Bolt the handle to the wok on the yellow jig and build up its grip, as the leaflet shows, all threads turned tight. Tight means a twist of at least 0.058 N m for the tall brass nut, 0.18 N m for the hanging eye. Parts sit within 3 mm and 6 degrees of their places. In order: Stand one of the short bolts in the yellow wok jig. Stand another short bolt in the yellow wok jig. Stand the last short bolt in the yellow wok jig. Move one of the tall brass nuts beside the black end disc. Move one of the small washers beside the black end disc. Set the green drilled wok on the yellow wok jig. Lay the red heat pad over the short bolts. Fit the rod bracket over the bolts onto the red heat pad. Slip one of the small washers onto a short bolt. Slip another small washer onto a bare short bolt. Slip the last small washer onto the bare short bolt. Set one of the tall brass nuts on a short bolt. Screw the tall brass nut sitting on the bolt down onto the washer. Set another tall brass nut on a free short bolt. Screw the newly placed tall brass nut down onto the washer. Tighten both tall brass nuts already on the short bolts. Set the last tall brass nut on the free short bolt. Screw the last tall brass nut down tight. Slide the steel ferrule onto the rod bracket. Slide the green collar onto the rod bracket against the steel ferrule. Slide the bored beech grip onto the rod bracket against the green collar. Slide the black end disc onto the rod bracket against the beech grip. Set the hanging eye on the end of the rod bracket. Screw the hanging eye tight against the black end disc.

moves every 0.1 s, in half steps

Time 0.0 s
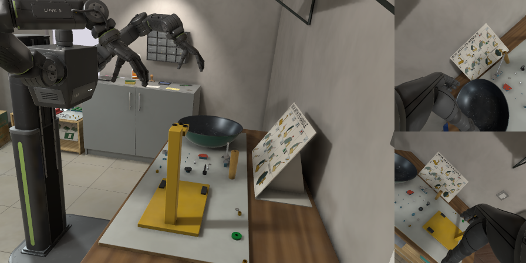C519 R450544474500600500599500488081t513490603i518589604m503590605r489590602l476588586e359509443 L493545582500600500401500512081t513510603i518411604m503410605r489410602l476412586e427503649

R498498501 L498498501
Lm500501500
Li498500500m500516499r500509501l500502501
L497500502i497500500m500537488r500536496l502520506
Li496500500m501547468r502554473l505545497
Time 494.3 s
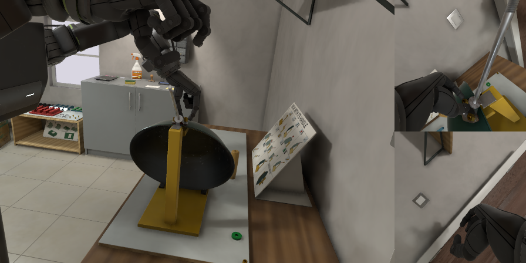C519 R497510343563577491576436489010t514523590i514556592m505536562r491534555l482533550e401533311 L495558439500600500400500508002t513471605i514450606m505464562r491466555l482467550e449499513

Lt500493500i500505500
Lt500496498i500504498
Lt500495498i500506498m500500498r500500498l500499498
Lm500500497l501500498
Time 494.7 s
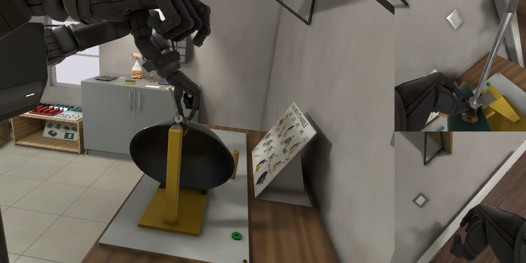C519 R497510343563577491576436489010t514523590i514556592m505536562r491534555l482533550e401533311 L495558439500600500400500508000t512470605i513451606m505464562r491466555l482467549e449499513

L498500501r500500497
Lm500500497l500500498
L498500501500516500500
L498500501500544500500e490510528
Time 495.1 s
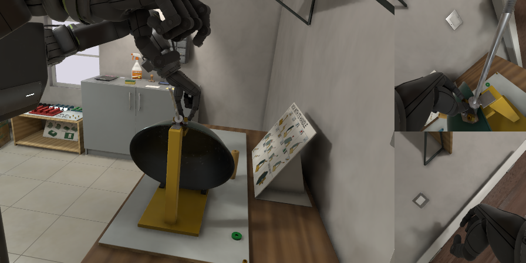C519 R497510343563577491576436489010t514523590i514556592m505536562r491534555l482533550e401533311 L495558439500600500401500512000t512470605i513451606m505463558r492466552l482467547e449499514

L498500504500570500500t501494498m500500499r500499499l500499499
L498500504500586500500
L498500504497592499500
L498500501497592499500
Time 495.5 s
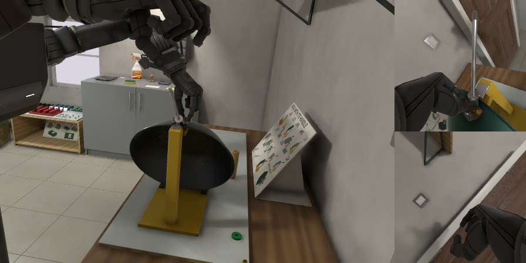C519 R497510343563577491576436489010t514523590i514556592m505536562r491534555l482533550e401533311 L495558439500600501418499558000t513470605i513450606m505463558r492465551l482466546e447503521

L498500501497592499500e497534524
L498500501499592498500
L498498501499576498500
L498498501499548498500
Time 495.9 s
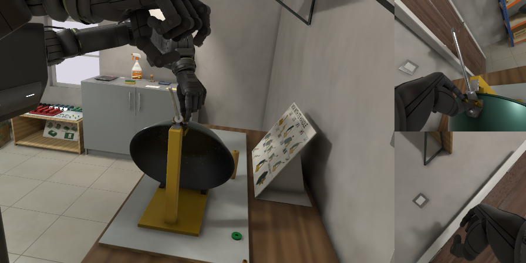C519 R497510343563577491576436489010t514523590i514556592m505536562r491534555l482533550e401533311 L495558439500600500455500589000t513470605i513450606m505463558r492465551l482466546e447508524

hold
hold
hold
hold
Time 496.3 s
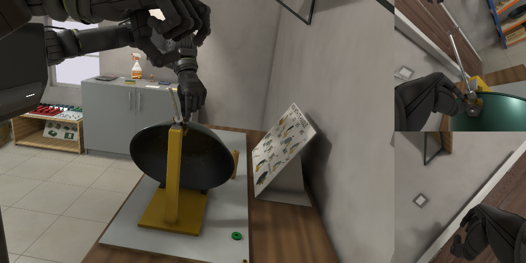C519 R497510343563577491576436489010t514523590i514556592m505536562r491534555l482533550e401533311 L495558439500600500460500592000t513470605i513450606m505463558r492465551l482466546e447510524

L498500501500498500500t500496499i501504499
L498498501500496500500t500499500i500501500
L498498501500494500500t500501500i500499500
L498498501500488500500t500501500i500499500
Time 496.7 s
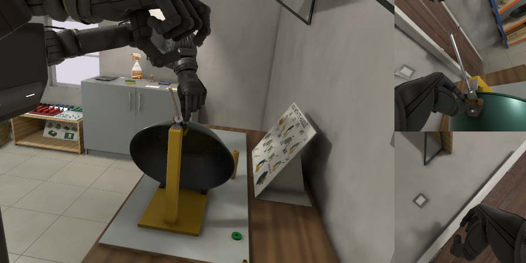C519 R497510343563577491576436489010t514523590i514556592m505536562r491534555l482533550e401533311 L495558439500600500458500591001t513471605i513450606m505463558r492465551l482466546e447510524

L498498501500458500500t500502500i500498500
L497498502500422500500t500502500i499497500
L496498501500396500500t500502500e496442476
L496496501500384500500i500499500m500500502r500500502l500500501
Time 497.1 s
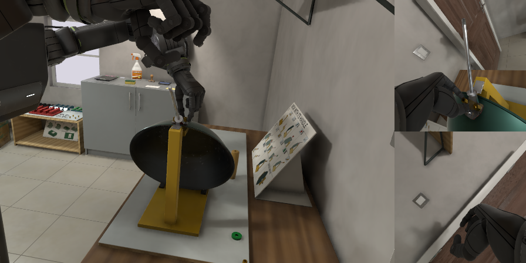C519 R497510343563577491576436489010t514523590i514556592m505536562r491534555l482533550e401533311 L495558439499600501423499564005t512473605i513447606m505463558r492465551l482466546e446504523

L497496499499380498500r500501502
L500496500499386498500i500501499m500501503r500501502l500500501
L501498502501418497500m500500502r500500502l500500501
L498498501501456497500m500500502l500500501
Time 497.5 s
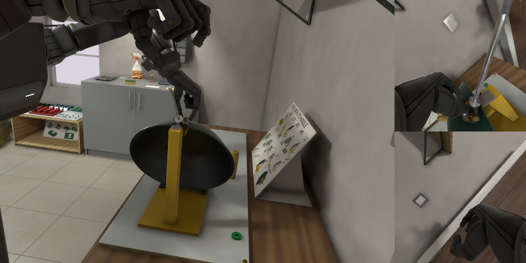C519 R497510342563577491576436489010t514523590i514556592m505536562r491534555l482533550e401533311 L495557439500600500401500511005t512473605i513448605m505464561r492466554l481466547e448498514

Ll500500501
Lr500500501l501501502
Ll501501502
hold
Lt500493499i500504500
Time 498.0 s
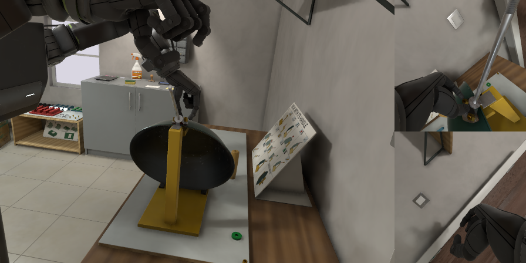C519 R497510343563577491576436489010t514523590i514556592m505536562r491534555l482533550e401533311 L495557439500600500400500508005t512473605i513448605m505464562r492466555l482467550e449497513

L499502503
Li500504500e499496496
Lt500498499
Lt501496498i501505498m500500498r500500498l500500499
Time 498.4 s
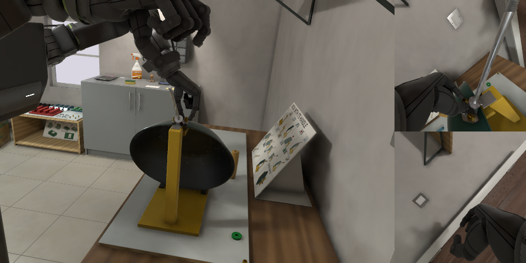C519 R497510343563577491576436489010t514523590i514556592m505536562r491534555l482533550e401533311 L495558439500600500400500508001t513470605i513449606m505464562r492466555l482467550e449497513

Lt500495499i501506498l500500498
Lm500500497r500500497
Lt500494499l500500498
L497500502500516500500
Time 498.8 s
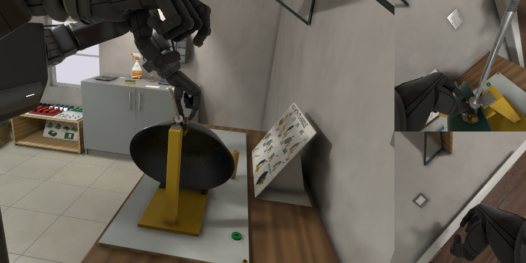C519 R497510343563577491576436489010t514523590i514556592m505536562r491534555l482533550e401533311 L495558439500600500400500508000t512470605i513451605m505463559r492466553l482467548e449496513

L498500501500544500500
L498500501500572500500m500500498r500499499l500499499
L499500503498586501500
L498500501498590501500e487530545
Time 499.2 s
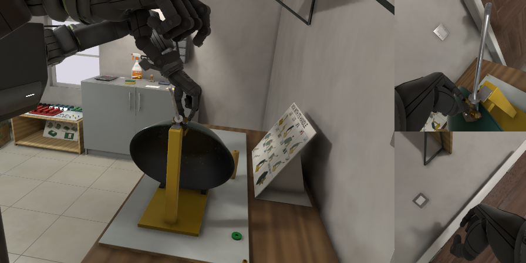C519 R497510343563577491576436489010t514523590i514556592m505536562r491534555l482533550e401533311 L495558439500600501408499540000t512469605i513451605m505463558r492465552l482466546e447500519

L498500501499592498500
L497498499499592498500
L497498499499592498500
L497498499499576498500
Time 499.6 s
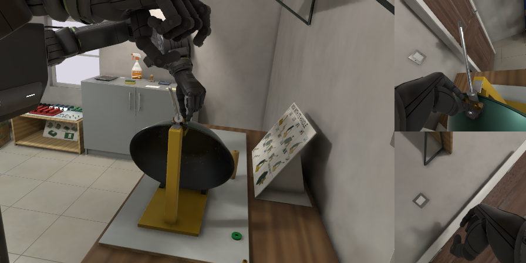C519 R497510343563577491576436489010t514523590i514556592m505536562r491534555l482533550e401533311 L495558439500600501442499581000t512469605i513451605m505463557r492465551l482466546e446506524

L498498501497548499500
Lt503496499
hold
hold
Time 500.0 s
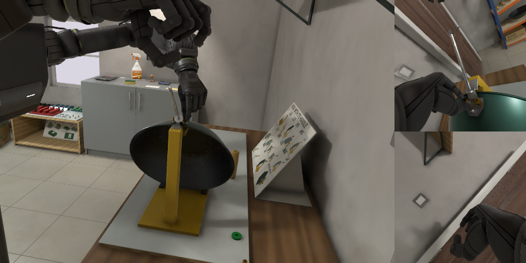C519 R497510343563577491576436489010t514523590i514556592m505536562r491534555l482533550e401533311 L495558439500600500460500592000t513469605i513451605m505463557r492465551l482466546e447510524

L496500501
Lt501496499i501503499
Lt500499500i500501500
L496498501502498499500t500501500i500499500
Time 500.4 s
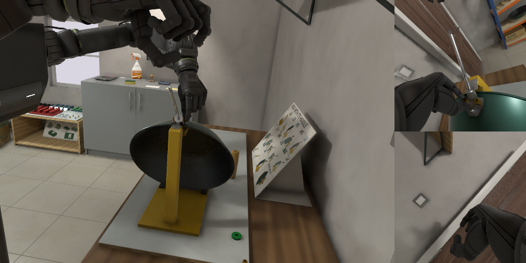C519 R497510343563577491576436489010t514523590i514556592m505536562r491534555l482533550e401533311 L495558439500600500460500592000t512469605i513451605m505463557r492465551l482466546e447510524

L496498501502496499500t500501500
L497496499500488500500t501502500i500498500e499486496
L497498499500456500500t501502500i500498500
L498498501500422500500t501502500
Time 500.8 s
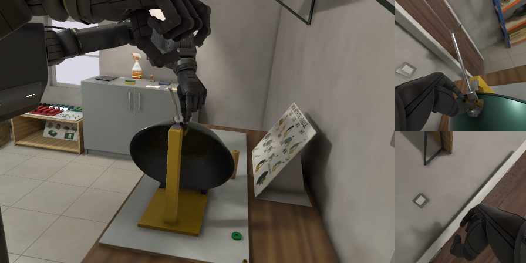C519 R497510343563577491576436489010t514523590i514556592m505536562r491534555l482533550e401533311 L495558439500600500452500588003t512471605i513449605m505463557r492465551l482466546e446507524

L497498502500396500500
L497496502499384498500i500501500
L497496499499380498500t500501500i500501500m500500502r500500502l500500501e512450442
L500496500501386497500r500501502
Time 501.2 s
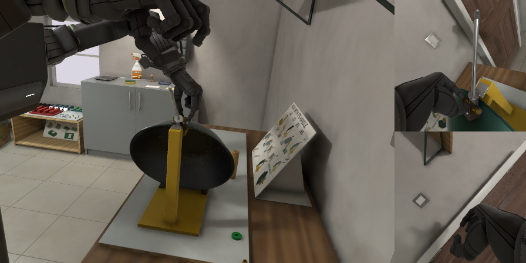C519 R497510343563577491576436489010t514523590i514556592m505536562r491534555l482533550e401533311 L494558440499600500414499550004t513472605i513448605m505463557r492465551l482466546e446499519

L500496500501418497500r500501502
L498498501501456497500m500500502l500500501
Lr500500502l500500501
Lm500500502l500500501
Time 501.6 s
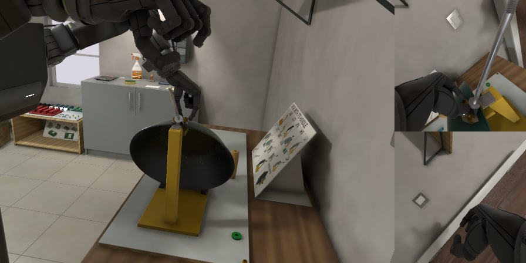C519 R497510342563577491576436489010t514523590i514556592m505536562r491534555l482533550e401533311 L495557439500600500400500508004t513473605i513449605m505464560r492466554l482466548e448495512

Li500499500m500500502l500500501
L498498501l501501502
Lt500493500i500505500
L498500501i500505500m500500501
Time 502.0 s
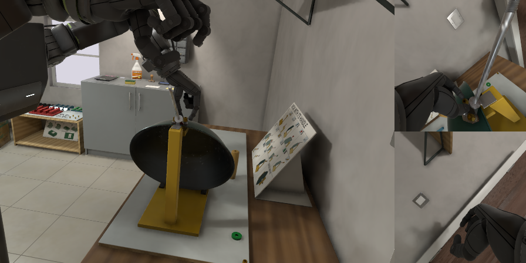C519 R497510343563577491576436489010t514523590i514556592m505536562r491534555l482533550e401533311 L495557439500600500400500508003t513472605i513449606m505464562r492466555l482467550e448495512

Lt500493500i500506500
Lt501496498i501504498
Lt501495498i501506498m500500498r500500498l500500498
Lm500500497
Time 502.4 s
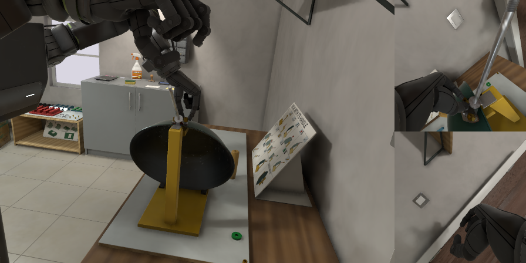C519 R497510343563577491576436489010t514523590i514556592m505536562r491534555l482533550e401533311 L495558439500600500400500508000t513469605i513451606m505464562r492466555l482467550e448495512

Lt500495498r500500497l500500498
Lm500500497l500500498
L497500499500516500500
L497500499500544500500
